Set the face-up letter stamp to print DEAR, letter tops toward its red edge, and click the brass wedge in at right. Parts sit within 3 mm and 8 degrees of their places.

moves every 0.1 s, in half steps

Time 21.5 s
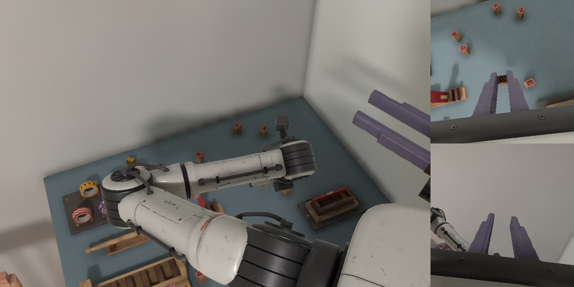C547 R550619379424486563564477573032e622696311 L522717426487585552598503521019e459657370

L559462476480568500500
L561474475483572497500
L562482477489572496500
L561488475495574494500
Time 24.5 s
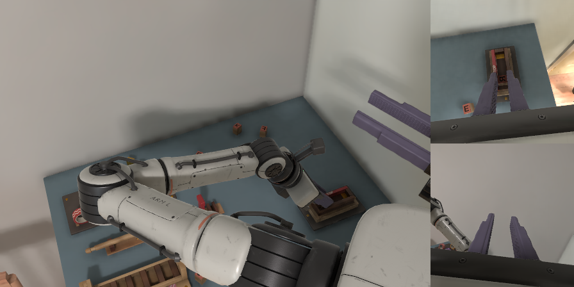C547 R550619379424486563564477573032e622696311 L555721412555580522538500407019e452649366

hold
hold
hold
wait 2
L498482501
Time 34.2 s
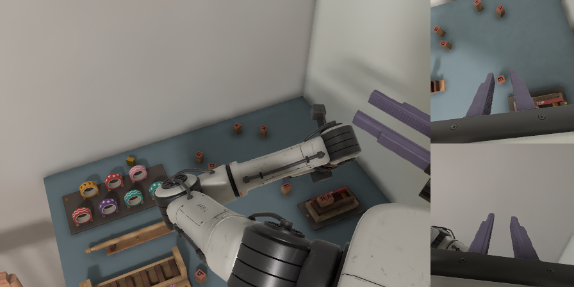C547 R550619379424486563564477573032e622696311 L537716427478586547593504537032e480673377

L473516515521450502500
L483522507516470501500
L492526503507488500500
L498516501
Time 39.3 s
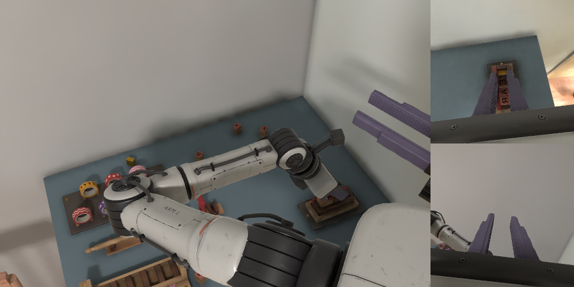C547 R550619379424486563564477573032e622696310 L564720415554581522538500408019e460662368

L496508498
L496508498
L497508500500502500513
hold
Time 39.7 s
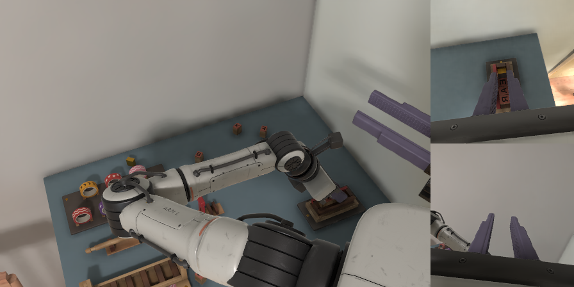C547 R550619379424486563564477573032e622696310 L564721415555581522538500407019e460662367

hold
hold
hold
hold
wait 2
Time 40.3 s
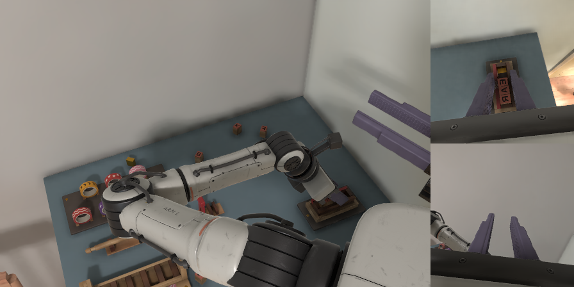C547 R550619379424486563564477573032e622696310 L564721415555581522537500407032e459662367

L498480501500498500500
L491460504500494500500
L460460517498482504500
L426468535494466509500
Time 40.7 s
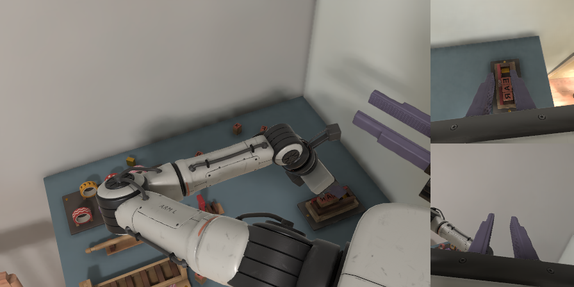C547 R550619379424486563564477573032e622696310 L560715417552582525544500410032e457658367

L400480546494452509500
L385488553496444508500
L379494555499442506500
L379496555502442503500
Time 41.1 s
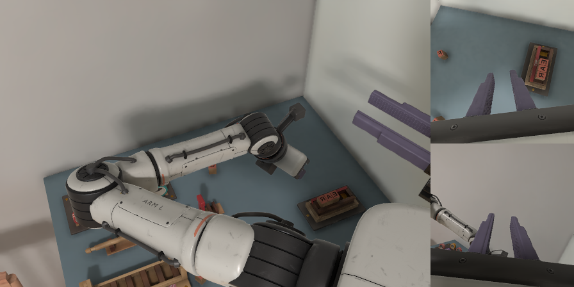C547 R550619379424486563564477573032e622696310 L535712428534585540576501435032e449645362

L379500555504442502500
L380504556507442500500
L380510556512442496500
L384516551514446495500
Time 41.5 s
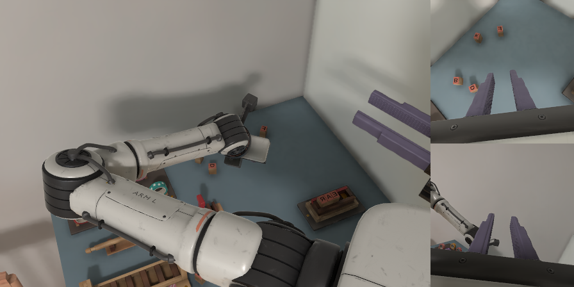C547 R550619379424486563564477573032e622696310 L508713440513582555596503474032e444632358

L400522544514454495500
L425528533512464496500
L457532519508480497500
L483532507503492498500
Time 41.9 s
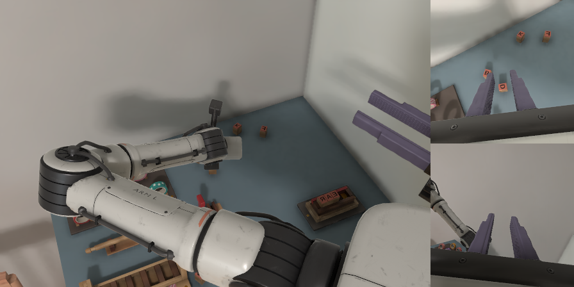C547 R550619379424486563564477573032e622696310 L491719447500577564600500500032e444632357

L496520501
hold
hold
L502516499
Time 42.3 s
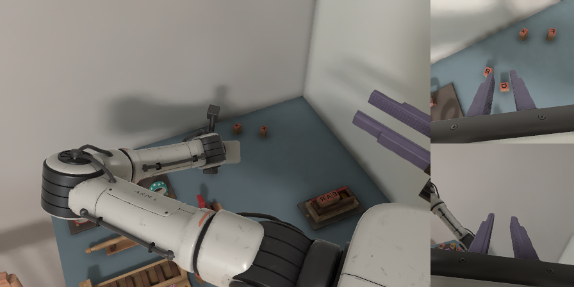C547 R550619379424486563564477573032e622696310 L491721447499577564600500501032e444633358

L500532500
L500536500500498500500
L500530500
L500518497
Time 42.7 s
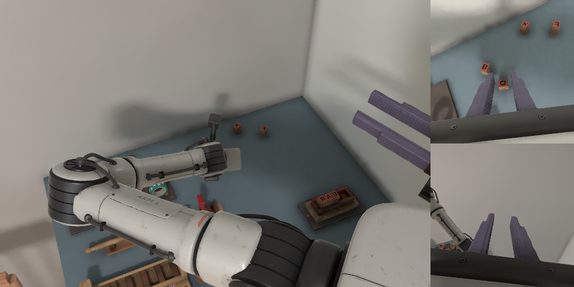C547 R550619379424486563564477573032e622696310 L491728447499577564600500502032e445639358

hold
L500500500
L501500502500500500476
hold
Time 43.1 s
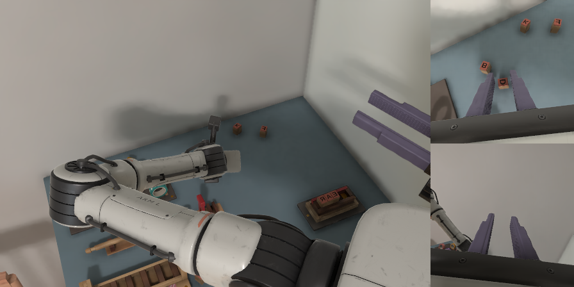C547 R550619379424486563564477573032e622696310 L491729447499577564600500502032e445640358

hold
hold
hold
hold
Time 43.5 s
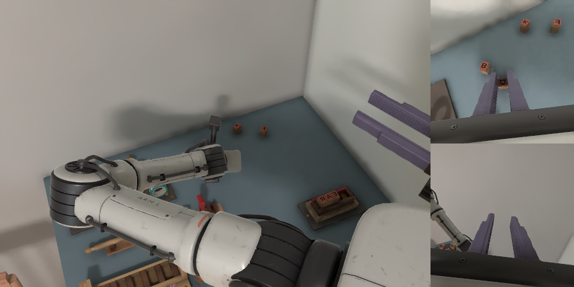C547 R550619379424486563564477573032e622696310 L491729447499577564600500502019e445640358

hold
hold
L500480500
L505458496500504500500
L529444489496514501500
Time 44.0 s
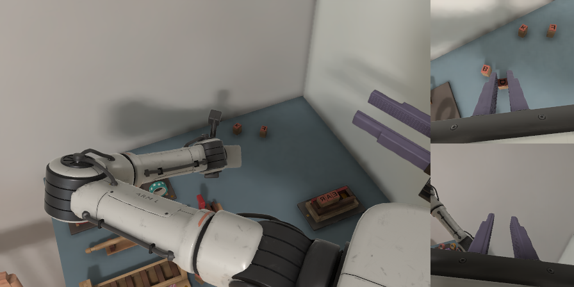C547 R550619379424486563564477573032e622696310 L492723447500577564600500499019e445636358

L558442477491524504500
L583450468489534506500
L603462461488544504500
L612472457488550501500
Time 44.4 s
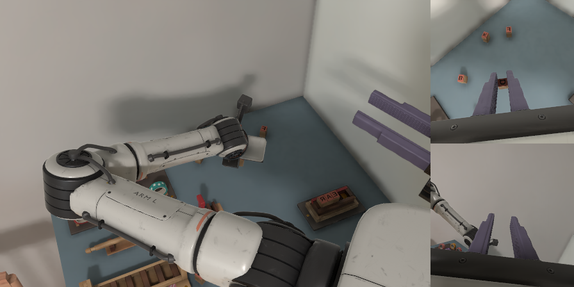C547 R550619379424486563564477573032e622696310 L512712439515582555596502471019e445634358

L614478456492552499500
L616484455496552498500e516542518
L616490455498552497500e522548523
L617492456499552496500e529556526
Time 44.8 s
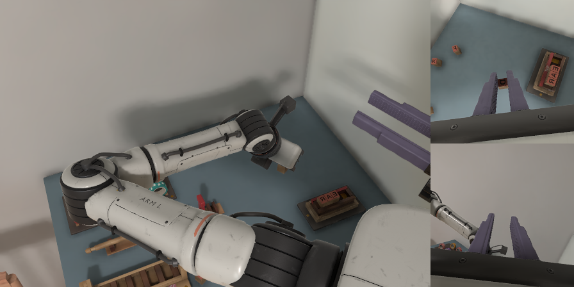C547 R550619379424486563564477573032e622696311 L538709430536584542577499436019e448644362

L616494455502552493500e535554527
L613498454506552491500
L608500458507548490500
L588506465508538491500
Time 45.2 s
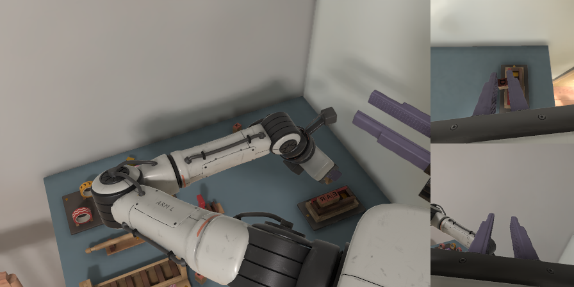C547 R550619379424486563564477573032e622696311 L562709420554579528548499412019e457656368

L567510473507530492500
L538522484504518495500
L514530495
L500534500
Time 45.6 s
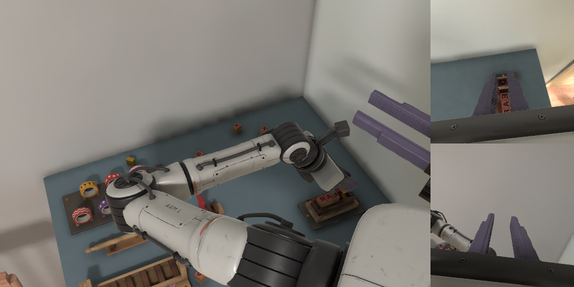C547 R550619379424486563564477573032e622696311 L569714417559577524538500407019e461662370

L498530501
L499518498
hold
hold
hold
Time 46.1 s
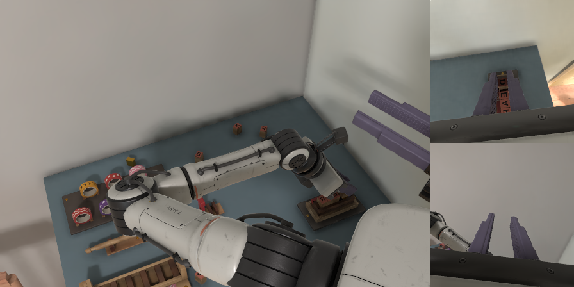C547 R550619379424486563564477573032e622696311 L569717417559577524538500408019e461663369

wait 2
L498502501
L496506501
L497508500
L499508498
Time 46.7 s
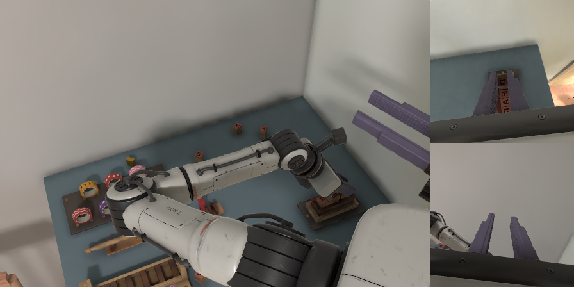C547 R550619379424486563564477573032e622696311 L569718417559577524538500408019e461663368

L499508498
L499508498
L497508500
L496508498
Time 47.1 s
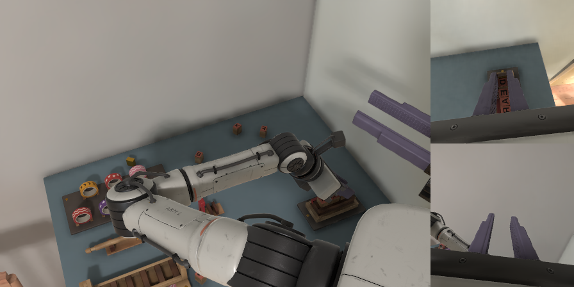C547 R550619379424486563564477573032e622696311 L568720417559577524538500408019e461663368

L496508498
L499506498502500499513
L500504500
hold
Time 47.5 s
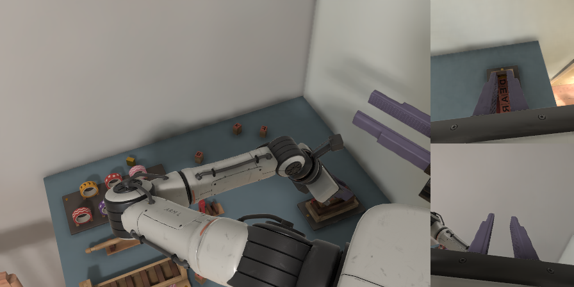C547 R550619379424486563564477573032e622696311 L568721417559576525538500408019e460663367

hold
hold
hold
hold
hold
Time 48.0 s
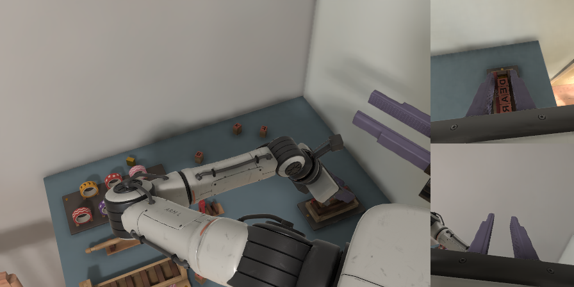C547 R550619379424486563564477573032e622696311 L568721417559576525538500408032e460663367

L497480500
L488462504498500501500
L455462516497494502500
L417472526497486502500
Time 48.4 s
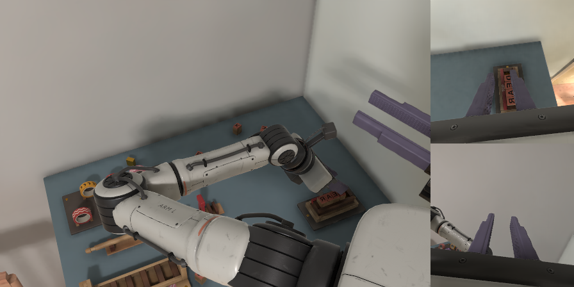C547 R550619379424486563564477573032e622696311 L561715419558577526542500409032e457658367

L395482530495484504500
L386488534496482505500
L382492539498480504500
L381494538497480502500
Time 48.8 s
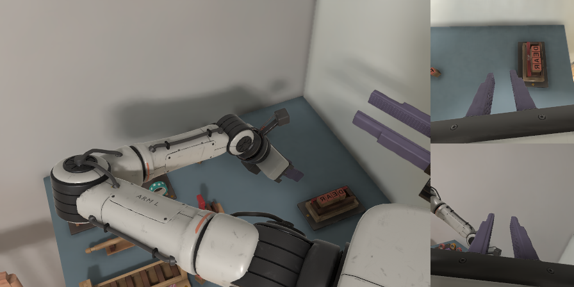C547 R550619379424486563564477573032e622696311 L535712427551580532554499416032e446639360

L380496539497482502500
L380498536496482505500
L381498538498480504500
L381500538498480504500
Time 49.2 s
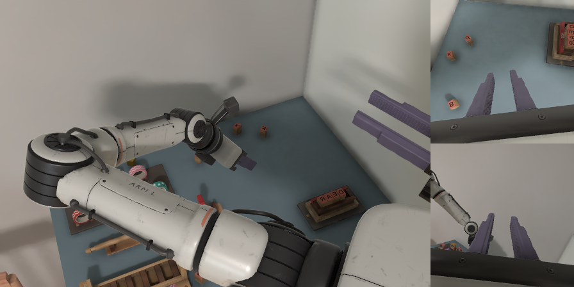C547 R550619379424486563564477573032e622696311 L508711435544582537566499425032e443621354

L380502536498480501500
L380502536498480501500
L381504538500480503500
L381506538500480503500
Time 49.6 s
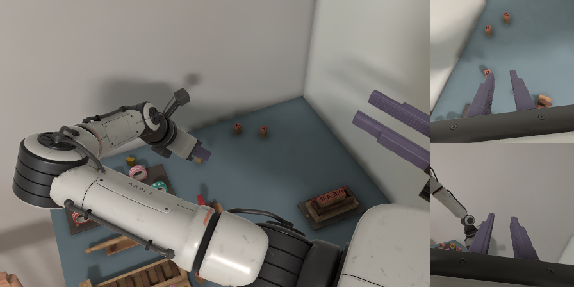C547 R550619379424486563564477573032e622696311 L481712443537582543577499436032e442618351

L380508536500478503500
L380508536501478502500
L380512536501480502500
L384516535501482502500
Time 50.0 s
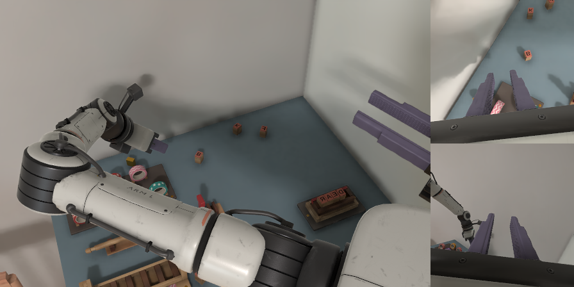C547 R550619379424486563564477573032e622696311 L455714451530582548586499448032e442622352

L398520533501482502500
L415526526501484502500
L447530516501490502500
L479530508
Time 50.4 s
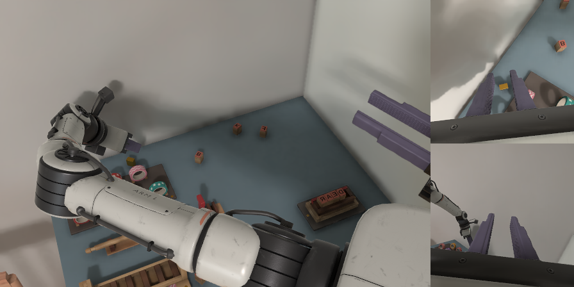C547 R550619379424486563564477573032e622696311 L439720456525582551590500456032e444631356

L496518501
hold
L500500500
hold
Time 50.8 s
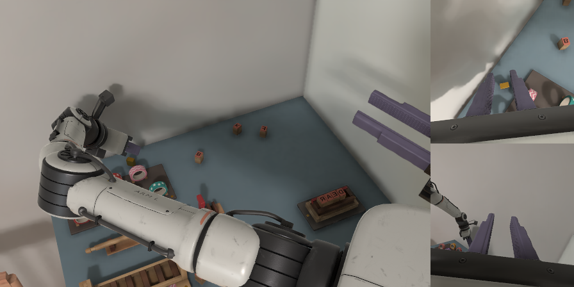C547 R550619379424486563564477573032e622696311 L439721455525582551590500456032e444632357

L500504500500498500500
L500516500502492499500
L500528500502488499500
L500534500500492500500
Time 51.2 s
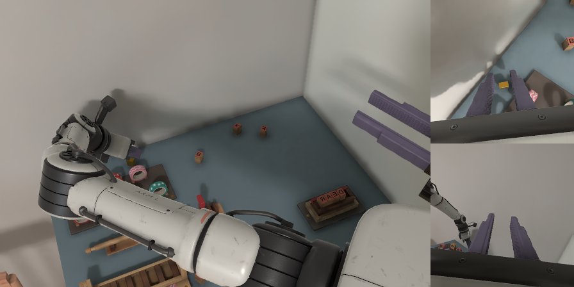C547 R550619379424486563564477573032e622696311 L439726456522582553592500462032e444633357

L500532500
L499518498
hold
L500500500500498500500
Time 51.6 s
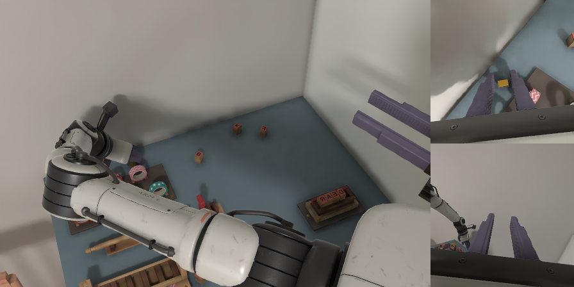C547 R550619379424486563564477573032e622696311 L439729455522582553593500462032e445635358

L500500500500498500476
L500500500
hold
hold
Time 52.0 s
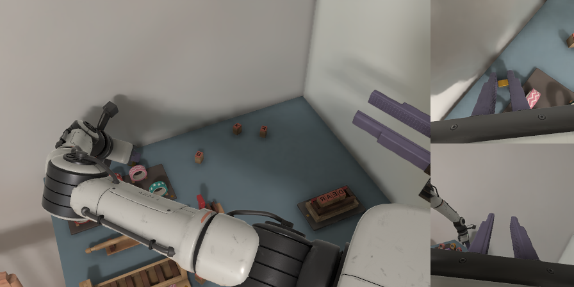C547 R550619379424486563564477573032e622696311 L439729455521582553593500463019e445635358

hold
hold
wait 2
L503480500
L509458498500502500500
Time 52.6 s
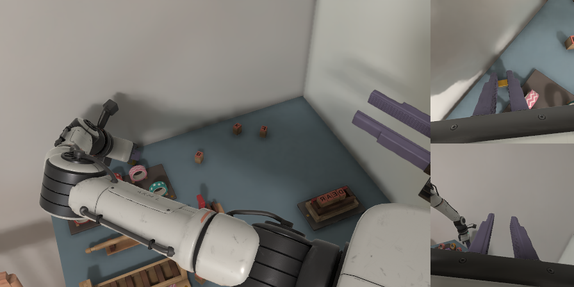C547 R550619379424486563564477573032e622696311 L440726456521582554593500463019e444634358

L536444488498508501500
L572444479497512502500
L594452473497516502500
L609464469497520500500
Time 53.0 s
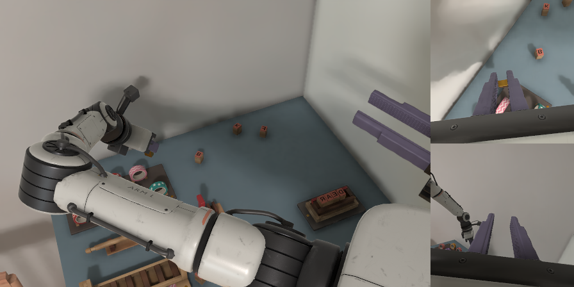C547 R550619379424486563564477573032e622696311 L456715451525583550589501454019e442623352

L615474467497522500500
L618480468497522500500
L619484467497520500500
L619484467497520500500
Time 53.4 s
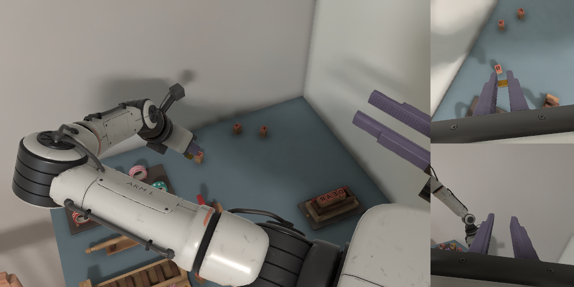C547 R550619379424486563564477573032e622696311 L482711444531584544580501440019e442617351

L618486465497522500500
L618490465499522498500
L618492468499520498500
L618494468499520498500
